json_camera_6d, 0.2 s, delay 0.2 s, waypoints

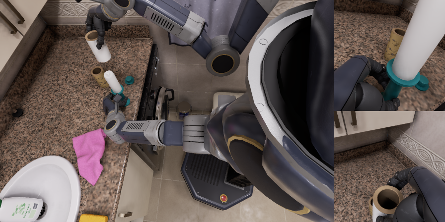R -241 -242 613, -36 63 69, -52 -74 42, 45, tips 15 17 124, 24 77 125, 7 78 125, -10 43 56, -22 42 51. L -199 -60 800, 34 -39 86, 93 29 -23, 19, tips 15 -30 124, 23 -63 125, 7 -64 125, -10 -43 56, -22 -42 51. Base. Camera 1595, -9 -45 -89
{"right": {"position": [-0.241, -0.242, 0.613], "rotation": [-0.776, 0.209, -0.594, -0.521, -0.744, 0.418], "gripper": 0.045, "thumb": [0.015, 0.017, 0.124], "index": [0.024, 0.077, 0.125], "middle": [0.007, 0.078, 0.125], "ring": [-0.010, 0.043, 0.056], "little": [-0.022, 0.042, 0.051]}, "left": {"position": [-0.199, -0.060, 0.800], "rotation": [0.155, -0.873, -0.463, 0.929, 0.288, -0.231], "gripper": 0.019, "thumb": [0.015, -0.030, 0.124], "index": [0.023, -0.063, 0.125], "middle": [0.007, -0.064, 0.125], "ring": [-0.010, -0.043, 0.056], "little": [-0.022, -0.042, 0.051]}, "base": [0.000, 0.000, 0.000]}

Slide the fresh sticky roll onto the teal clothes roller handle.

{"right": {"position": [-0.227, -0.186, 0.568], "rotation": [-0.769, 0.229, -0.597, -0.542, -0.729, 0.418], "gripper": 0.032, "thumb": [0.016, 0.031, 0.122], "index": [0.023, 0.070, 0.124], "middle": [0.007, 0.071, 0.124], "ring": [-0.010, 0.043, 0.056], "little": [-0.021, 0.041, 0.051]}, "left": {"position": [-0.197, -0.058, 0.804], "rotation": [0.154, -0.875, -0.460, 0.928, 0.288, -0.238], "gripper": 0.005, "thumb": [0.016, -0.058, 0.113], "index": [0.021, -0.048, 0.119], "middle": [0.006, -0.050, 0.119], "ring": [-0.010, -0.043, 0.056], "little": [-0.022, -0.042, 0.051]}, "base": [0.000, 0.000, 0.000]}
